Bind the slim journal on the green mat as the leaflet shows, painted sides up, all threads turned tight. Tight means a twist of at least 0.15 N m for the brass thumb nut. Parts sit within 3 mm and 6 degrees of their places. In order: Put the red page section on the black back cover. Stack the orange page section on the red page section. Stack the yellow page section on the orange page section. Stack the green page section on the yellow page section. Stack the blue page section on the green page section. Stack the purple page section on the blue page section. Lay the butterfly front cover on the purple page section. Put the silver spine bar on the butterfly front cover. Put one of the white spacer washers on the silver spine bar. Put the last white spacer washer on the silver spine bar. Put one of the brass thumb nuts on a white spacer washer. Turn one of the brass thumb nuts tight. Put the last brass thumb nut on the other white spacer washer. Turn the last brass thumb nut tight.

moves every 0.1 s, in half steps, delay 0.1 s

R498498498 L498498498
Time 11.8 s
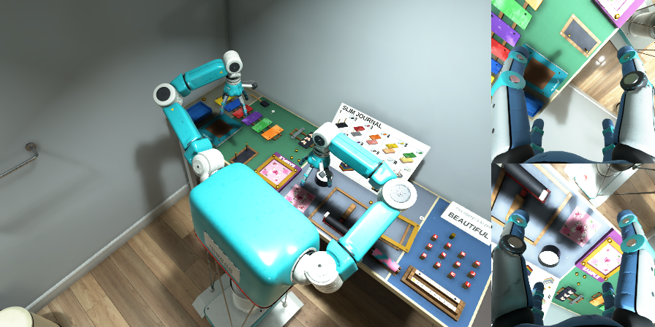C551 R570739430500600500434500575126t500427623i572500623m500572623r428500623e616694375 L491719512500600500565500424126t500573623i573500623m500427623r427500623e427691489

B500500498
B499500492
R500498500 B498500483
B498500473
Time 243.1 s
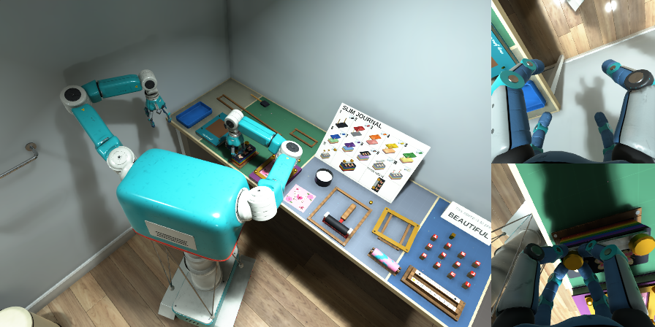C551 R490784500499600499596501474023t500482622i518500623m500518622r482500622e548742458 L400747523500600500466500406093t500553623i553500624m500447623r446500623e337691487

Rm500504501r496500501
R498496498500492500500r497500501
R498498498500454498500t500498501
R500498498500414498500i501500500m500501500e504482502
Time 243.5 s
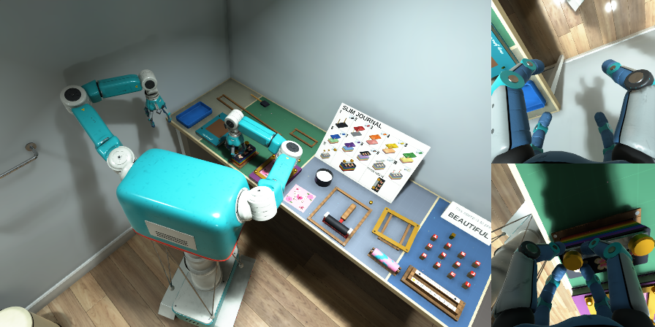C551 R490784500499600499598501480032t500477622i522500623m500523623r477500623e548741458 L400747523500600500466500406093t500553623i553500624m500447623r446500623e337691487

R500496498500394500500
R500496498500390500500
R500496498500392500500
R500496498498392500500
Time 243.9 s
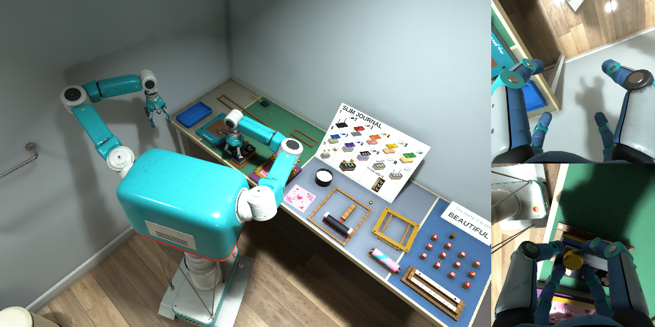C551 R490784500500600500584500554034t500476623i523500623m500523623r477500623e549738458 L400747523500600500466500406093t500553623i553500624m500447623r446500623e337691487

R500498498498390500500
R498498500500390500500
R498496500500390500500
R500496498500390500500e502482502
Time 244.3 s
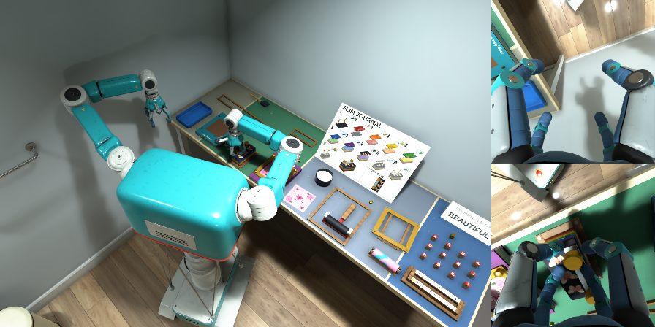C551 R490784500501600500518500598034t500476623i523500623m500523623r477500623e549736459 L400747523500600500466500406093t500553623i553500624m500447623r446500623e337691487

R500496498500390500500
R500496498500390500500
R500498498500390498500
R500498498500392498500
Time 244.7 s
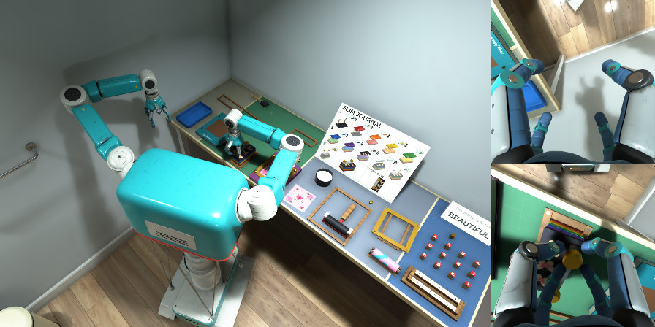C551 R490784500501600500440500580034t500476623i523500623m500523623r477500623e549733459 L400747523500600500466500406093t500553623i553500624m500447623r446500623e337691487

R500496498500390500500
R500496498500390500500
R500496498500390500500
R498498498500390498500
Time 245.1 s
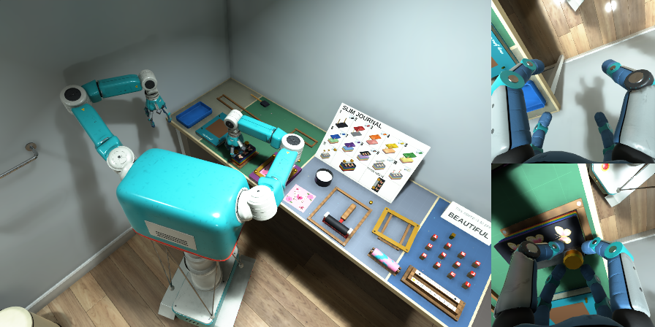C551 R490784500500600501401500511034t500476623i523500623m500523623r477500623e550732459 L400747523500600500466500406093t500553623i553500624m500447623r446500623e337691487

R498498500500390498500
R498496500500392500500t500505500i497500500m500496500r503500500e500488502
R500496498500390500500t500509500i492500500m500492500r508500500
R502496498500398498500t500507497i491500497m500491497r509500497
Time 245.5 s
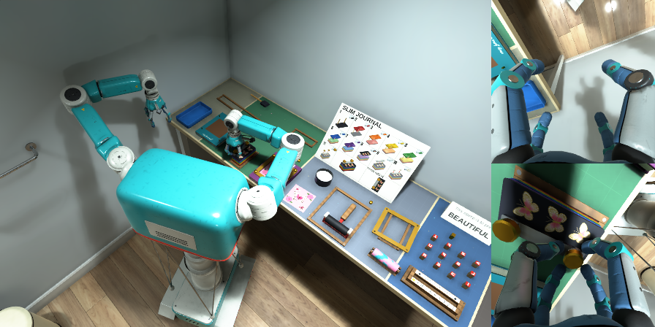C551 R489784500500600501424501435030t500479623i522500623m500522623r478500623e550730459 L400747523500600500466500406093t500553623i553500624m500447623r446500623e337691487

R500496498500436498500t500503500i498500500m500498500r502500500
R500496498500476500500t500502499i499500499m500498499r501500499
Rt500511495i486500493m500485493r514500493
R500498500t500520489i474500484m500473484r526500484
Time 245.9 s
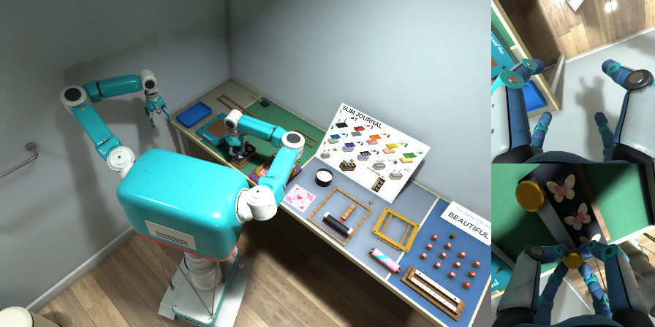C551 R490784500500600501454501411021t500483623i518500622m500518623r483500622e550730459 L400747523500600500466500406093t500553623i553500624m500447623r446500623e337691487

Rt500523486i470500479m500469478r531500479
Ri471500480
R500496498500508500500r529500480
R500498498500546500500
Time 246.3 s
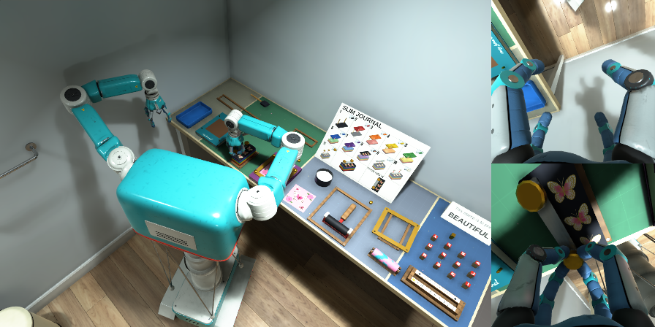C551 R490784500500600501454501411017t500485622i515500621m500516622r485500621e550730459 L400747523500600500466500406093t500553623i553500624m500447623r446500623e337691487

R498498498500586500500
R498498498500606500500
R500498498500610500500e498502500
R500498498502610500500
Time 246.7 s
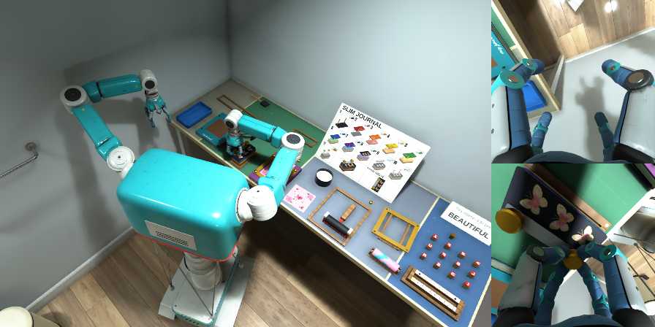C551 R490784500500600501410501456017t500485622i515500621m500515622r485500621e550731459 L400747523500600500466500406093t500553623i553500624m500447623r446500623e337691487

R498498498502612500500
R498498498500610502500
R498498498500610502500
R498498498500610500500
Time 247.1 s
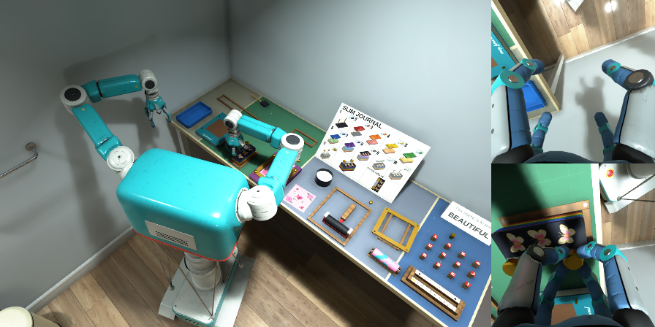C551 R490784500501600501407500536017t500485622i515500621m500515622r485500621e549733459 L400747523500600500466500406093t500553623i553500624m500447623r446500623e337691487

R498498498500610500500e498504500
R500498498502610500500
R500498498502610500500
R500498498500610502500
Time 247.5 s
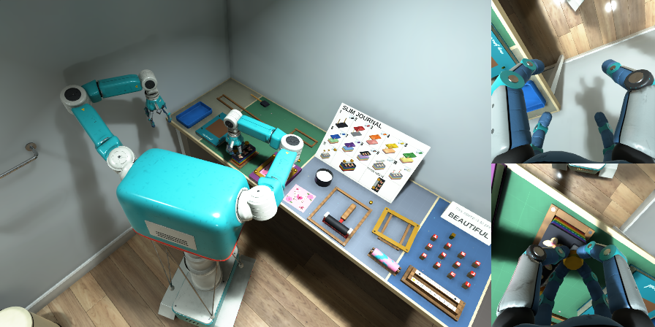C551 R490784500501600500462501592017t500485622i515500621m500515622r485500621e549734459 L400747523500600500466500406093t500553623i553500624m500447623r446500623e337691487

R500498498500612502500
R500498498502610500500
R500498498502612500500e500504500
R500498500500610500500
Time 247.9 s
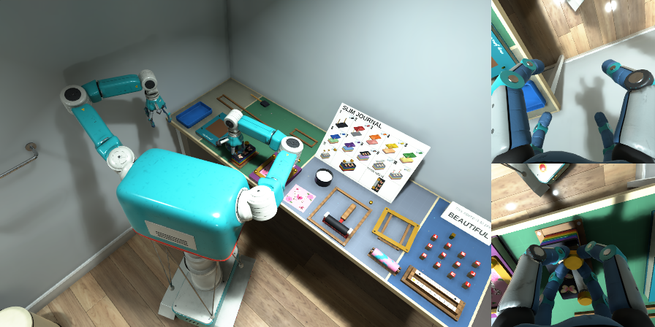C551 R490784500500600499542500591017t500485622i515500621m500516622r485500621e549736459 L400747523500600500466500406093t500553623i553500624m500447623r446500623e337691487

R500498500500602500500
R500498498500566500500i472500481r529500479
hold
hold
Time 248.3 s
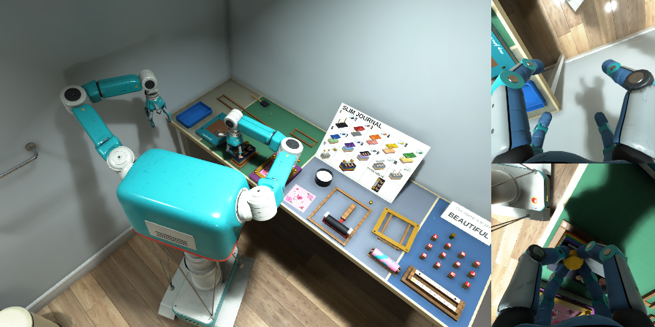C551 R490784500500600499586501552017t500485622i516500621m500516622r485500621e549738458 L400747523500600500466500406093t500553623i553500624m500447623r446500623e337691487

hold
Rt500511494i485500492m500483491r516500491
R500496500t500499500i499500500m500499500r501500500
Rt500499500i501500500m500501500r499500500
R500496498t500498500i502500500m500502500r498500500
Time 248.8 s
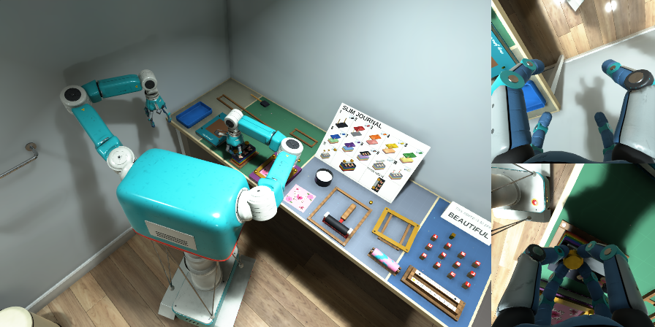C551 R490784500500600499586501552021t500483623i517500622m500517622r483500622e549738459 L400747523500600500466500406093t500553623i553500624m500447623r446500623e337691487

R500494498t500497500i503500500m500503500r497500500
R500490498t500494500i506500500m500506500r494500500
R498474498t500494500i507500500m500506500r494500500
R498454498i505500501r495500501
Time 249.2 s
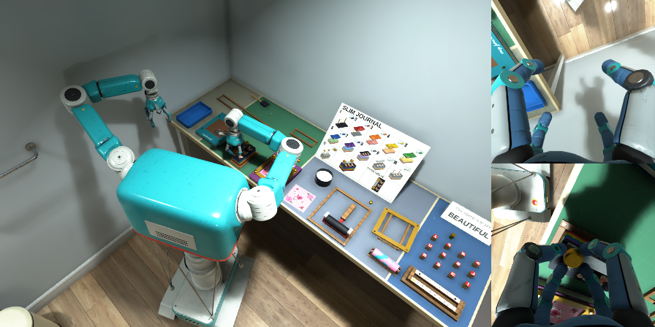C551 R490782500500600499586501551031t500477623i522500622m500522622r478500622e549737459 L400747523500600500466500406093t500553623i553500624m500447623r446500623e337691487

R495432494502500500500m500503501e503450506
R489418487t500495501i505500501m500505501r494500501e503430506
R480416478t500488501i512500501m500513501r487500501e498426504
R471420469r488500500e488430505
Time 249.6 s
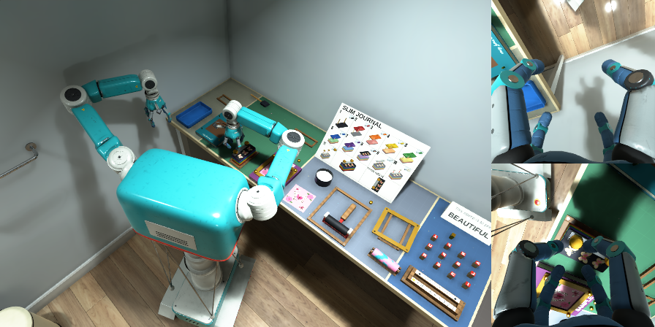C551 R487766497500600500586500551044t500471623i529500623m500528623r471500623e548723460 L400747523500600500466500406093t500553623i553500624m500447623r446500623e337691487

R466426463t500492500i508500500e490436501
R466430461e488430497
R471442467502500500500
R480460478
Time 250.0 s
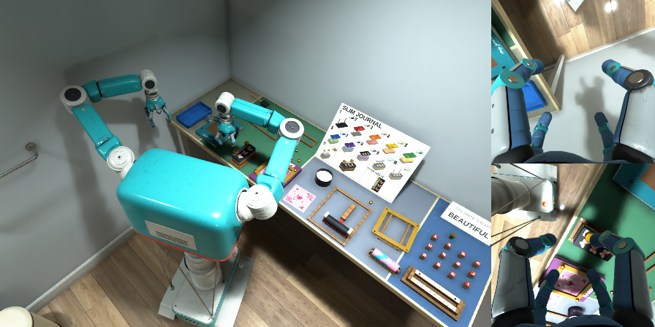C551 R481752490500600500586499551060t500463624i536500623m500537624r463500623e546710460 L400747523500600500466500406093t500553623i553500624m500447623r446500623e337691487

R489480487
R496492496
hold
hold
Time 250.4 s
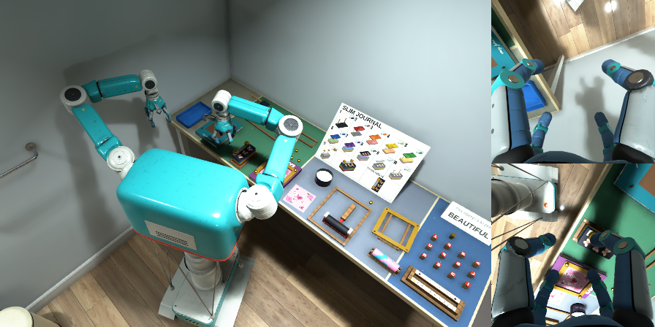C551 R479749489500600500586500551060t500463624i537500623m500537624r463500623e545708460 L400747523500600500466500406093t500553623i553500624m500447623r446500623e337691487

R500498498
hold
hold
hold
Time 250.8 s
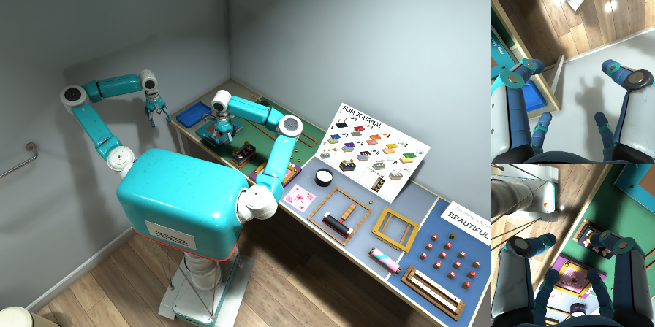C551 R479749489500600500586500551060t500463624i537500623m500537624r463500623e545708460 L400747523500600500466500406093t500553623i553500624m500447623r446500623e337691487

hold
hold
hold
hold
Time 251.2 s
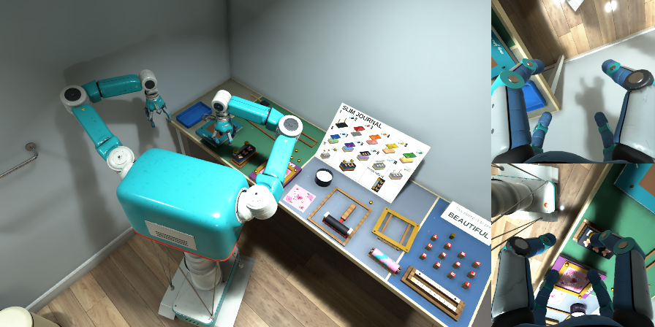C551 R479749489500600500586500551060t500463624i537500623m500537624r463500623e545708460 L400747523500600500466500406093t500553623i553500624m500447623r446500623e337691487

done
